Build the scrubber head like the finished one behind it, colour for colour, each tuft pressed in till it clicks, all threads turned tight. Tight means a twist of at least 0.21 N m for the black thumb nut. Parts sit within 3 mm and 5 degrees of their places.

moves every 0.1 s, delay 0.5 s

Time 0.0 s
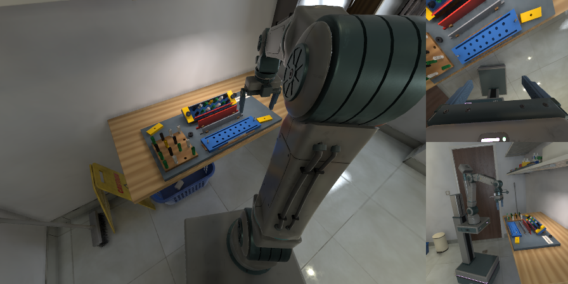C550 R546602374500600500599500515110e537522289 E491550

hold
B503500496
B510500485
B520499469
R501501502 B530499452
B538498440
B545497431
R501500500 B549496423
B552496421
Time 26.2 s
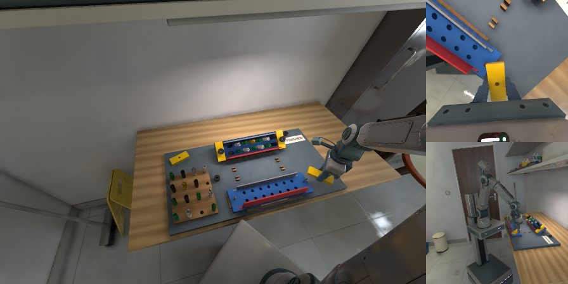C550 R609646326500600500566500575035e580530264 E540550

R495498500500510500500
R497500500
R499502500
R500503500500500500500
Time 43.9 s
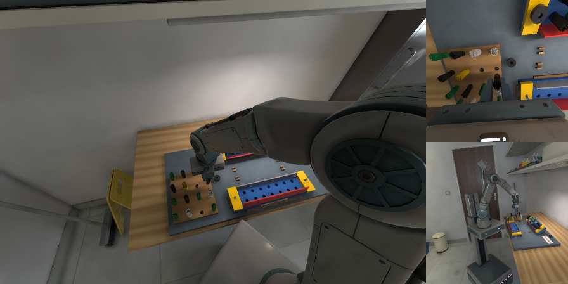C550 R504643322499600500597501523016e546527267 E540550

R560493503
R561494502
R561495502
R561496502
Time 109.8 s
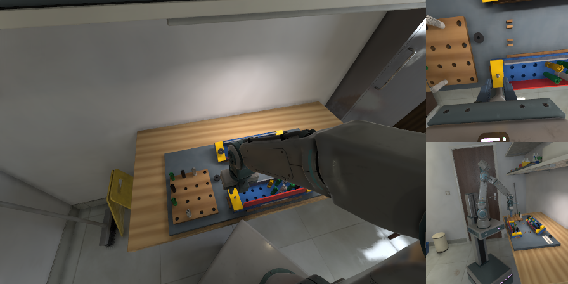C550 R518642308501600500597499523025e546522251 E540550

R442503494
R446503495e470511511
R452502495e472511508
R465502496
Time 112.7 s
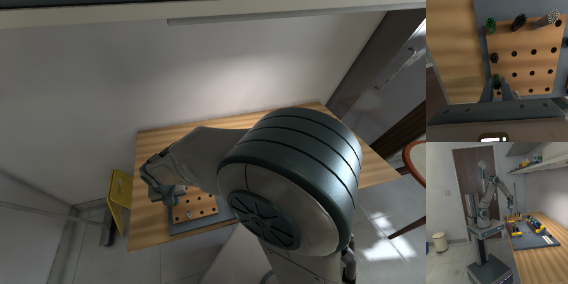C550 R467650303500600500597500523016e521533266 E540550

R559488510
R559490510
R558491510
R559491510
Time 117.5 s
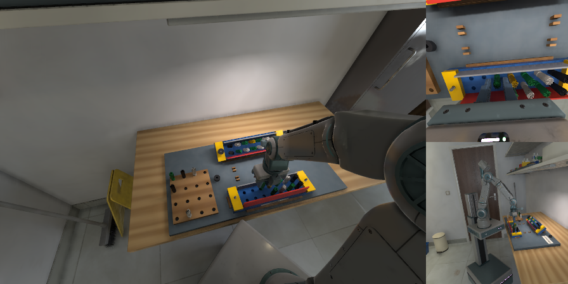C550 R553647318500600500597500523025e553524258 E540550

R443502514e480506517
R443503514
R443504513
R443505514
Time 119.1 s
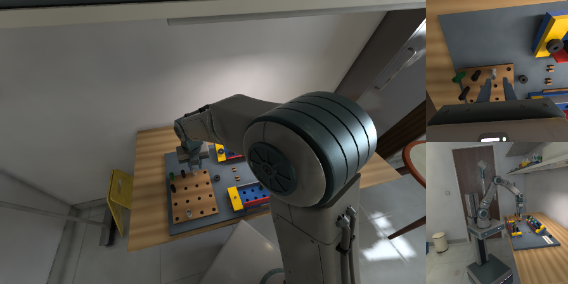C550 R484645334501600500597499523025e526536276 E540550

R500509500
R500517500
R500521500
R500517501
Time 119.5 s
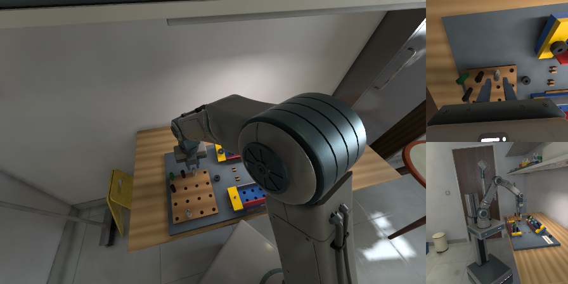C550 R483645335500600500597500523025e526536277 E540550

R500511500
R500506500
hold
hold
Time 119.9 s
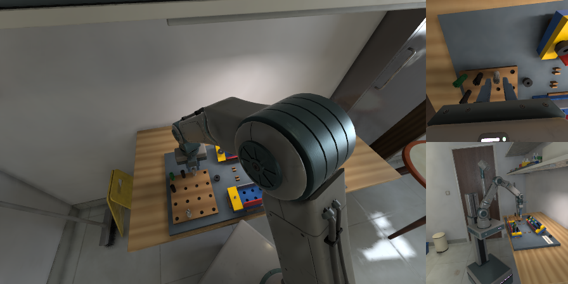C550 R483651335500600500597500523025e525538279 E540550

R500499500500500500475
hold
hold
hold
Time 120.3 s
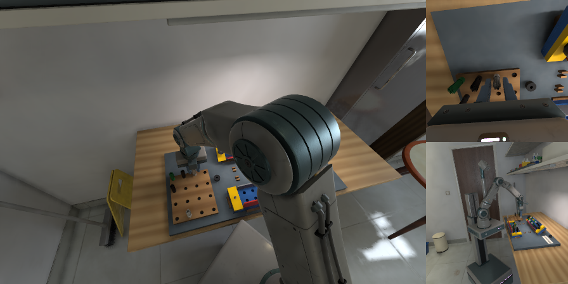C550 R483654335500600500597500523025e524539280 E540550

R501499500
R501492500
R501483499
R504478498
R512479495
R526482491
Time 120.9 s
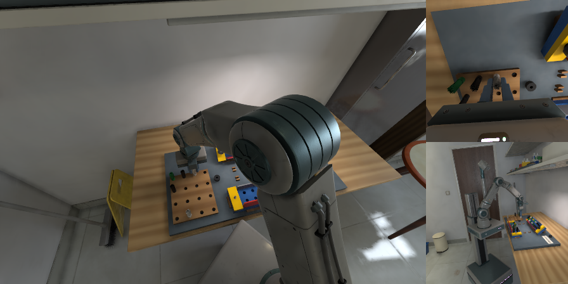C550 R483654335500600500597500523016e524539280 E540550

R540485486
R549486483
R552487482
R552488482
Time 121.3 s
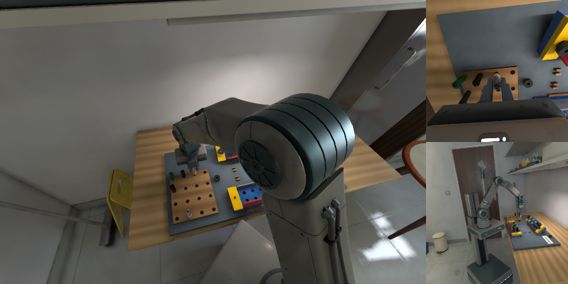C550 R485646334500600500597500523016e527535276 E540550

R552489481
R553489481
R553490482
R553491482
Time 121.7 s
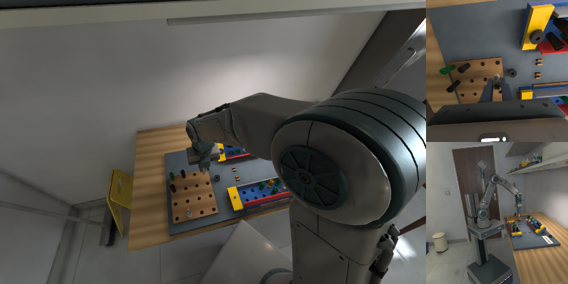C550 R500641329500600500597500523016e537528267 E540550

R553493482
R553496481
R551501482
R544509485
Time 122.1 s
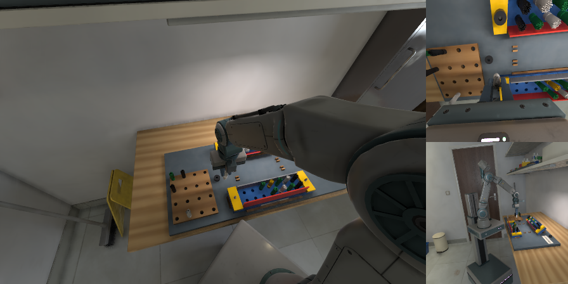C550 R524636321500600500597500523016e547523255 E540550

R535516488
R521518493499500500500
R509515497
R502509500
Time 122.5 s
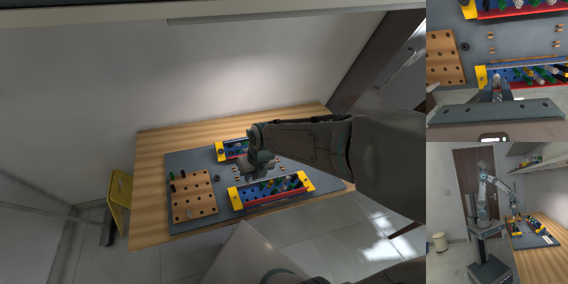C550 R542634315500600500597500523016e553521245 E540550

hold
R500501500
hold
hold
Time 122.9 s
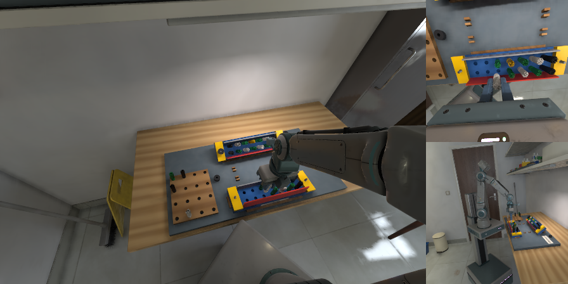C550 R554640310500600500597500523016e554521247 E540550

R501508500
R502515499
R502518500
R501514500
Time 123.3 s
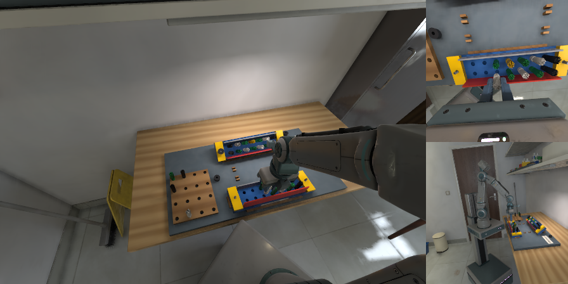C550 R555642310500600500597500523016e554521248 E540550

R500512500
R500512500
R500515500
R500516500e495504515
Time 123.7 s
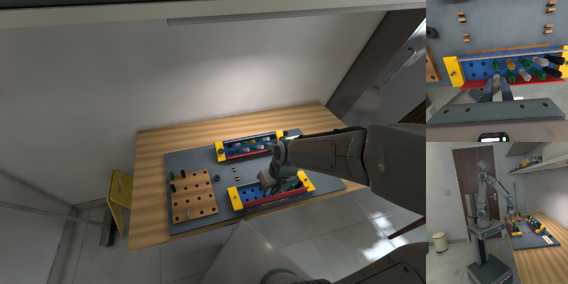C550 R555647310500600499597500523016e554522251 E540550

R500512500
R501511501500500500500
R501506500
R501501500
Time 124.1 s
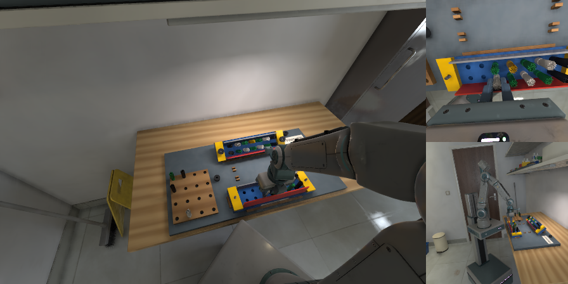C550 R555652310500600499597500523017e554523257 E540550

R501499500
hold
hold
hold
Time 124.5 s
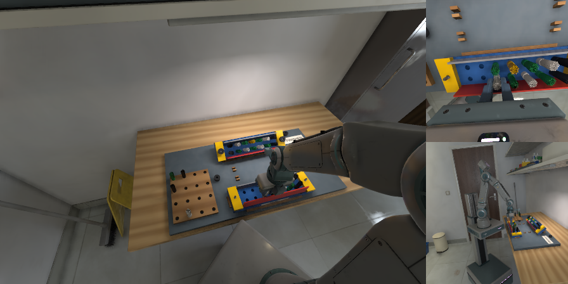C550 R555652310500600500597500523016e553523257 E540550

R500499500500500500510
R500499500500500500509
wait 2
R500496500
R500488500
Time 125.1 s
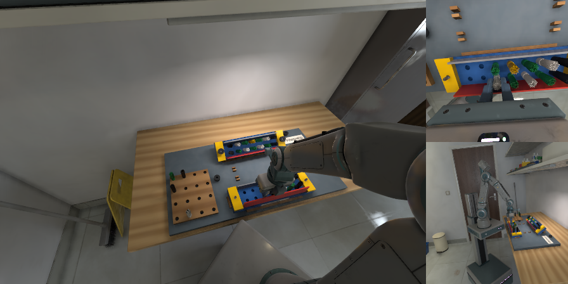C550 R555652310500600500597500523025e553523256 E540550

R499480500
R497476499
R486479496
R471486493
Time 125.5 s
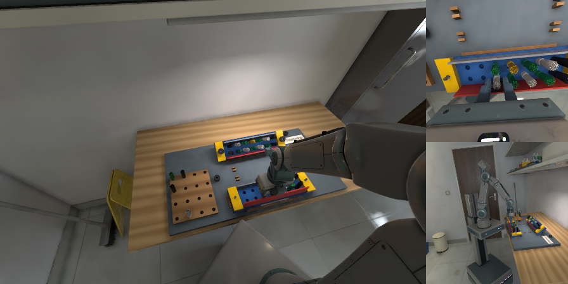C550 R555650310500600500597500523025e553523255 E540550

R457494490
R450499488
R447502487
R447503487
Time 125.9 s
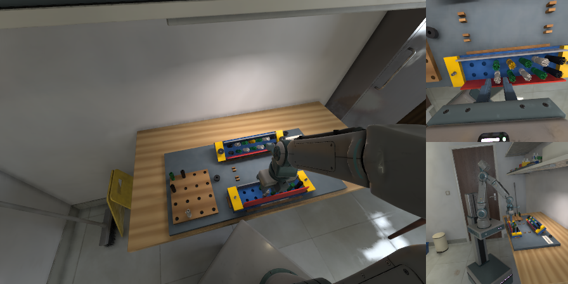C550 R553643310500600500597500523025e553521247 E540550

R447503487
R446503487
R446504487
R446505487
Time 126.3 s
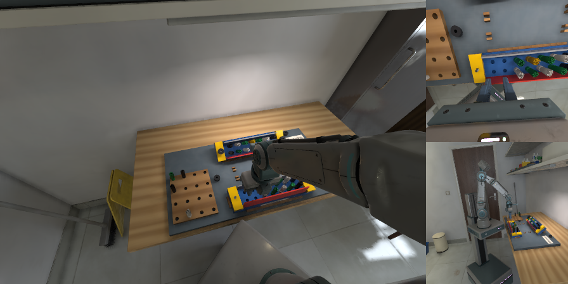C550 R534641305501600500597499523025e551521244 E540550

R447504487
R447504487
R450503488
R455503489
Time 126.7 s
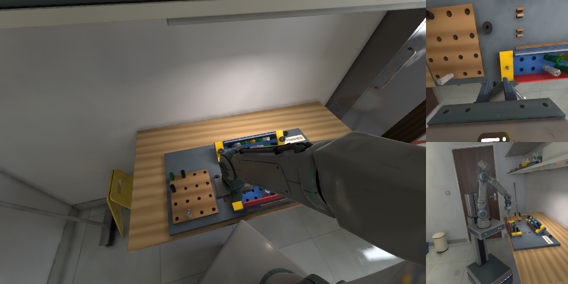C550 R510643299501600500597499523025e546522247 E540550

R465502491
R477502494
R488501497
R495500499
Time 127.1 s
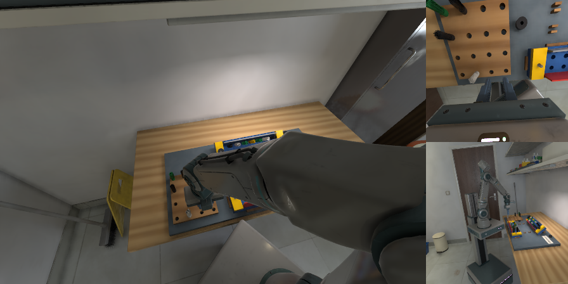C550 R492644295500600500597500523025e539524253 E540550

hold
hold
R500510500
R500518500e488505507
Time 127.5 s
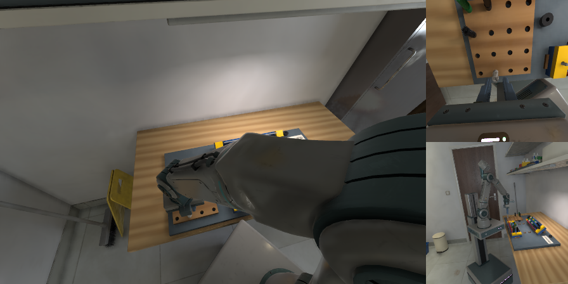C550 R481645292500600500597500523025e534525255 E540550

R500522500
R499517500
R500511499
R501505500
hold
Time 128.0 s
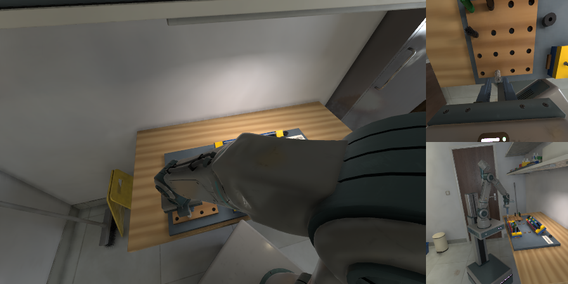C550 R481649292500600500597500523025e531526257 E540550

R500500500
hold
R500500500500501500475
hold
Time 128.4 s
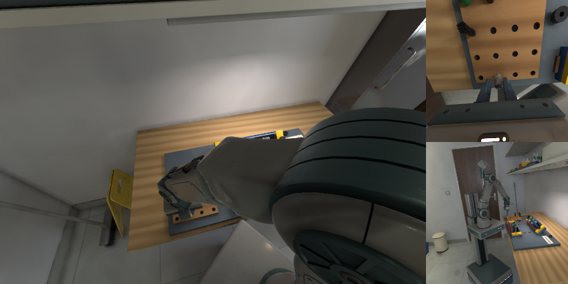C550 R481653292500600500597500523025e528528259 E540550

R501500500500500500500
hold
R500495500
R500487500
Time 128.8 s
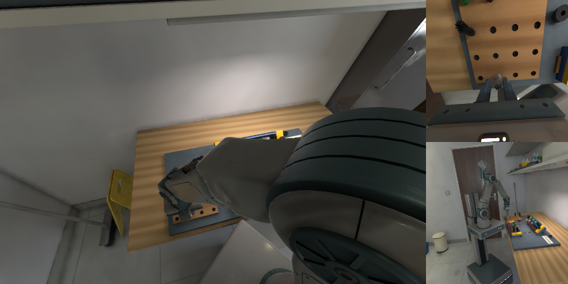C550 R481654292500600500597500523023e528528259 E540550

R505478502
R515472505
R527471510
R539475514
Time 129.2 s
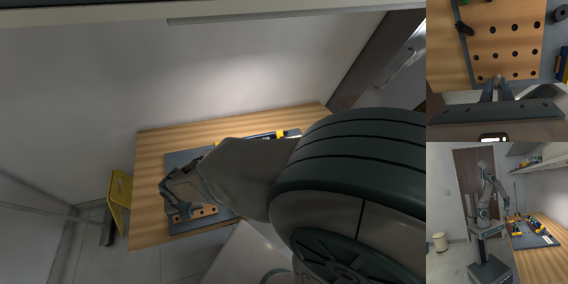C550 R481653292500600500597500523016e529528259 E540550

R547482517
R550488518
R551493518
R551495519
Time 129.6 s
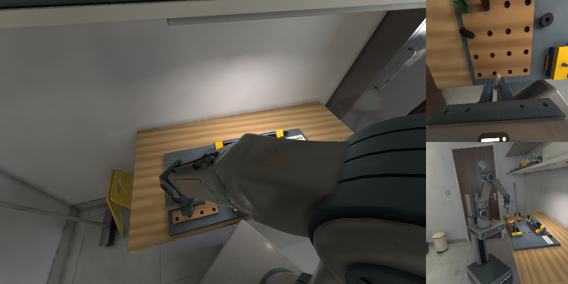C550 R486643294500600500597500523016e536524253 E540550

R551497519
R551498519
R551500519
R551501519
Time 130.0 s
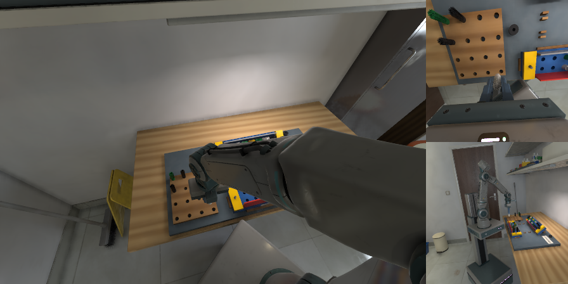C550 R505638301500600500597500523016e545522247 E540550

R548504518
R541507516
R530509512
R518510507
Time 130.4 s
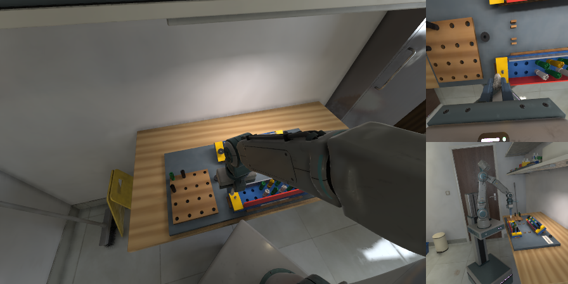C550 R528637310500600500597500523016e550521246 E540550

R508509503
R502506501
hold
R500501499
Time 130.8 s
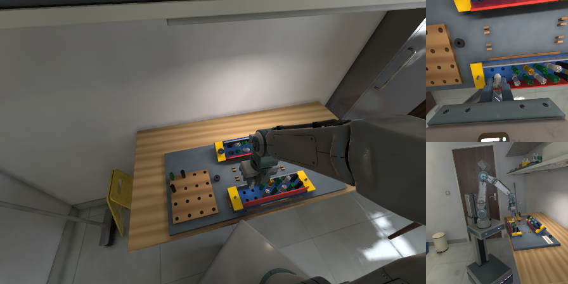C550 R543640315500600500597500523016e551522250 E540550

hold
R500500500
hold
R500501500
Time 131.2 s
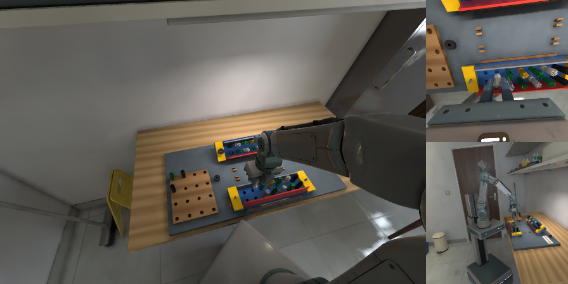C550 R544642316500600500597500523016e551522252 E540550

R499507499
R499514499
R499516499
R500514500
R500512500
R500513500
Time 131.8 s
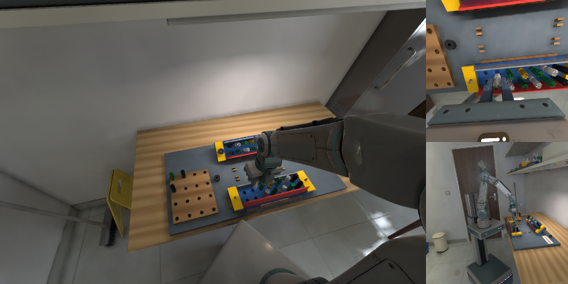C550 R544643316500600500597500523016e551522253 E540550

R500515500
R500516500
R500511500
hold
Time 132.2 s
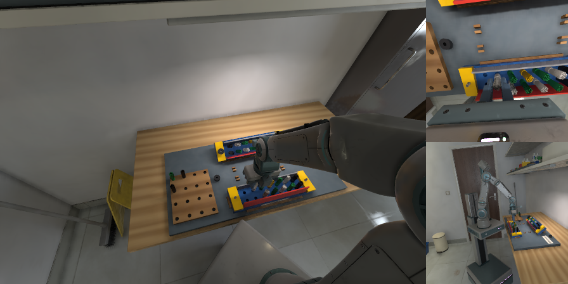C550 R544649316500600500597500523016e550524258 E540550

R499504500
R499499499
R499498499
hold
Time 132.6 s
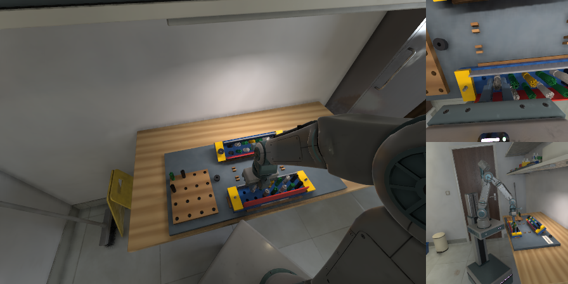C550 R544652316500600500597500523017e550525262 E540550

R500498500
hold
hold
R500500500
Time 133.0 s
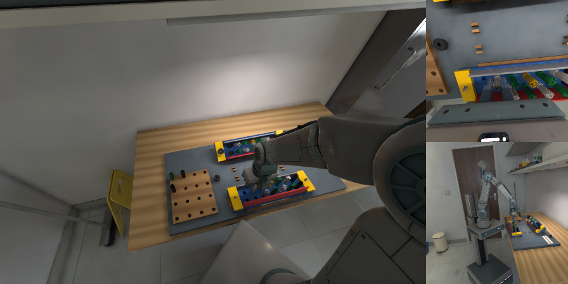C550 R544652316500600500597500523016e550524260 E540550

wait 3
R500500500500500500510
R500500500500500500509
hold
hold
R500496499
R500485499
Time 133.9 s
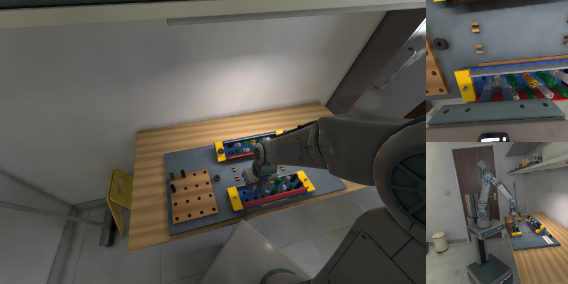C550 R544652316500600500597500523026e550524260 E540550

R499475500
R497469501
R489472502
R472481505
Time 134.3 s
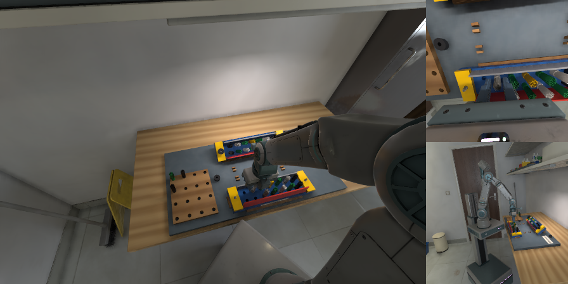C550 R544652316500600500597500523025e550524260 E540550

R456492507
R445499510
R441502510
R440504510500500500500
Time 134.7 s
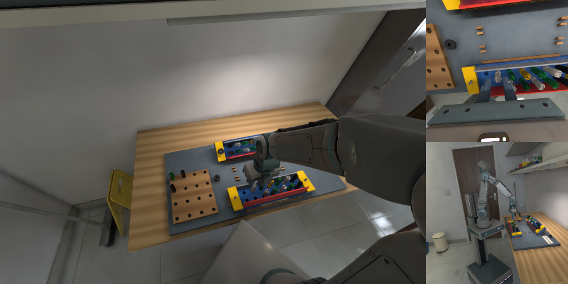C550 R541640316500600500597500523025e551522252 E540550

R440505510
R440506510
R440506510
R440506510
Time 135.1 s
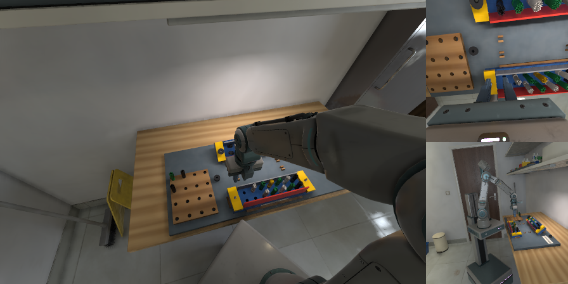C550 R522639319500600500597500523025e546523256 E540550

R440506510
R440506510e466519518
R442506510
R447505509
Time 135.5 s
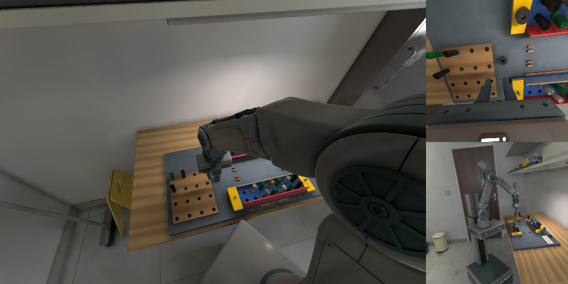C550 R495642324500600500597500523025e537528266 E540550

R456504507
R469503505
R482502503
R493501501
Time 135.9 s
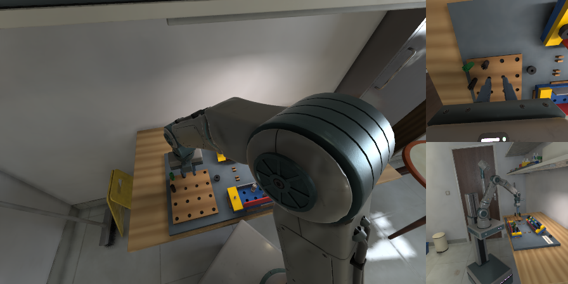C550 R472644328500600500597500523025e524535274 E540550

hold
R500500500
hold
hold
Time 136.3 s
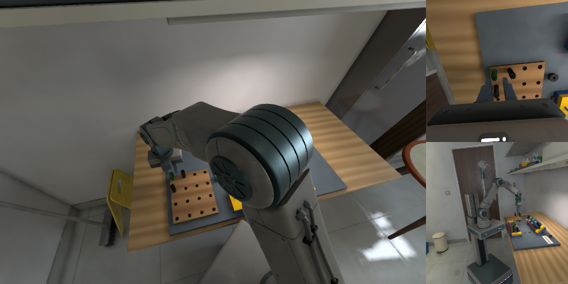C550 R461645329500600500597500523025e516541278 E540550

R501507499
R501517499
R501522499
R500519500
R500511500
R500506500
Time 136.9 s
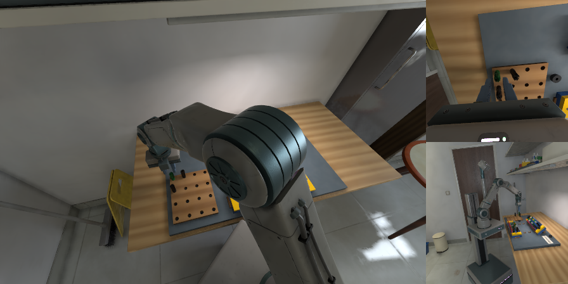C550 R460645329500600500597500523025e516541278 E540550

R500502500
hold
R500500500500500500475
R500499500
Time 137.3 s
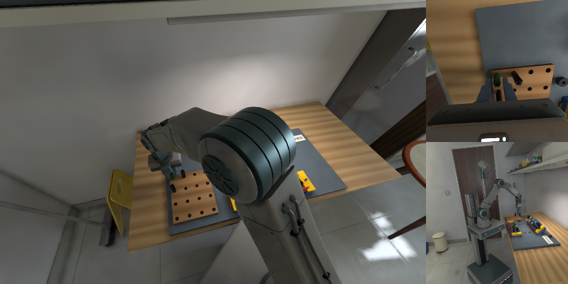C550 R460653329500600500597500523025e514544280 E540550

hold
hold
hold
R500493500
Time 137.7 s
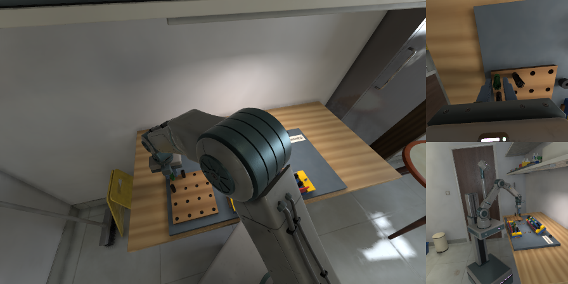C550 R460654329500600500597500523025e513544280 E540550

R501483499
R507471498
R515464496
R528464493
R540469490
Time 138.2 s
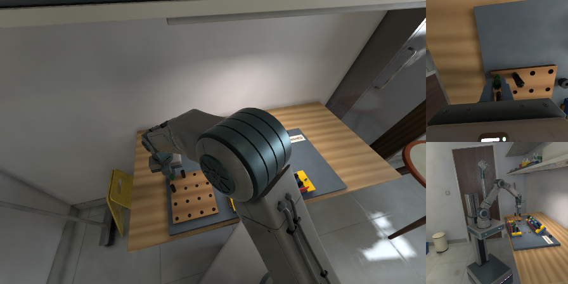C550 R460653329500600500597500523016e514544280 E540550

R549478488
R553485487
R555492486
R556495486
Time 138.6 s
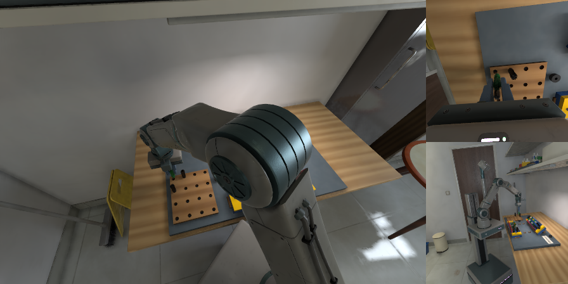C550 R464642328500600500597500523016e520537274 E540550

R556499486
R555501486
R555502486
R555502486
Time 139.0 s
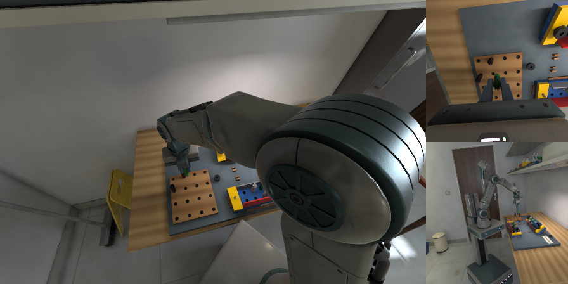C550 R486633323500600500597500523016e534528265 E540550

R556503486
R555504486
R555505486
R553506486
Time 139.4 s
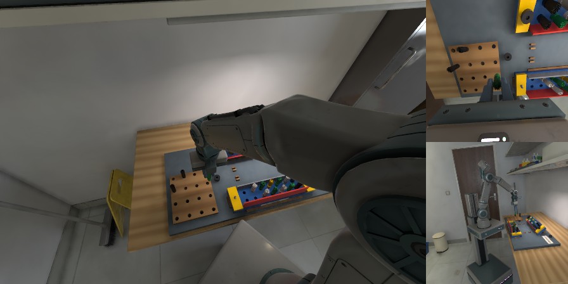C550 R508633317500600500597500523016e544523255 E540550

R546508488
R537510491
R523512495
R511512498
